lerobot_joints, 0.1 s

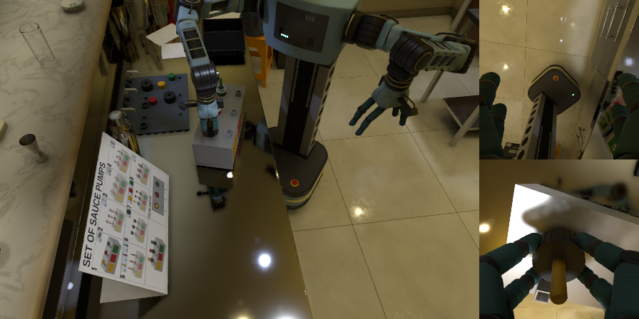R joints 103 24 -110 76 -75 79 9, 548 -112 156, 0 0 -100, -77 -64 0, 30, tips 19 -24 130, 19 22 130, -19 23 130, -19 -22 130. L joints 126 72 -100 99 -75 112 -15, 423 381 337, -1 0 -100, 73 -69 0, 112, tips 19 66 131, 19 -66 131, -19 -66 131, -19 66 131. Torso joints 690. Base. Camera 1162 379 1000, -52 -31 -80, -51 86 0
{"right_j1.pos": 103.0, "right_j2.pos": 24.0, "right_j3.pos": -109.5, "right_j4.pos": 76.4, "right_j5.pos": -74.9, "right_j6.pos": 79.1, "right_j7.pos": 9.2, "right_grip.pos": 27, "right_thumb_x.pos": 18.6, "right_thumb_y.pos": -23.5, "right_thumb_z.pos": 130.1, "right_index_x.pos": 18.6, "right_index_y.pos": 22.3, "right_index_z.pos": 130.4, "right_middle_x.pos": -18.6, "right_middle_y.pos": 22.5, "right_middle_z.pos": 130.3, "right_ring_x.pos": -18.6, "right_ring_y.pos": -22.1, "right_ring_z.pos": 130.1, "left_j1.pos": 126.4, "left_j2.pos": 72.4, "left_j3.pos": -100.5, "left_j4.pos": 99.1, "left_j5.pos": -74.8, "left_j6.pos": 112.1, "left_j7.pos": -14.8, "left_grip.pos": 100, "left_thumb_x.pos": 18.6, "left_thumb_y.pos": 66.1, "left_thumb_z.pos": 131.0, "left_index_x.pos": 18.6, "left_index_y.pos": -66.1, "left_index_z.pos": 131.1, "left_middle_x.pos": -18.6, "left_middle_y.pos": -66.1, "left_middle_z.pos": 131.1, "left_ring_x.pos": -18.6, "left_ring_y.pos": 66.1, "left_ring_z.pos": 131.0, "t1.pos": 689.6, "forward.pos": 0.0, "left.pos": 0.0, "turn_left.pos": 0.0}

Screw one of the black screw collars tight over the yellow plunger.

{"right_j1.pos": 103.1, "right_j2.pos": 24.1, "right_j3.pos": -109.7, "right_j4.pos": 76.4, "right_j5.pos": -74.8, "right_j6.pos": 79.2, "right_j7.pos": 10.6, "right_grip.pos": 24, "right_thumb_x.pos": 18.7, "right_thumb_y.pos": -24.6, "right_thumb_z.pos": 130.1, "right_index_x.pos": 18.6, "right_index_y.pos": 23.4, "right_index_z.pos": 130.4, "right_middle_x.pos": -18.6, "right_middle_y.pos": 23.6, "right_middle_z.pos": 130.3, "right_ring_x.pos": -18.6, "right_ring_y.pos": -23.1, "right_ring_z.pos": 130.1, "left_j1.pos": 126.4, "left_j2.pos": 72.4, "left_j3.pos": -100.5, "left_j4.pos": 99.1, "left_j5.pos": -74.8, "left_j6.pos": 112.1, "left_j7.pos": -14.8, "left_grip.pos": 100, "left_thumb_x.pos": 18.6, "left_thumb_y.pos": 66.1, "left_thumb_z.pos": 131.0, "left_index_x.pos": 18.6, "left_index_y.pos": -66.1, "left_index_z.pos": 131.1, "left_middle_x.pos": -18.6, "left_middle_y.pos": -66.1, "left_middle_z.pos": 131.1, "left_ring_x.pos": -18.6, "left_ring_y.pos": 66.1, "left_ring_z.pos": 131.0, "t1.pos": 689.6, "forward.pos": 0.0, "left.pos": -0.2, "turn_left.pos": 0.0}
